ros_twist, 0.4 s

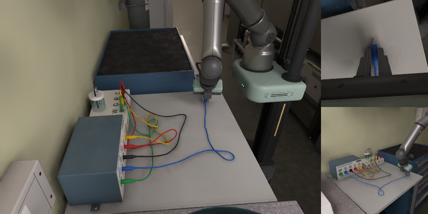R 354 234 15, -8 -46 -88, -99 17 0, 11. Camera 589 1093 587, -4 -82 -57, -100 7 -3

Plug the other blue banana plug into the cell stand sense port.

twist: {linear: {x: 0.000, y: 0.000, z: 0.050}, angular: {x: 0.01, y: -0.01, z: -0.02}}
gripper: {position: 0.000}
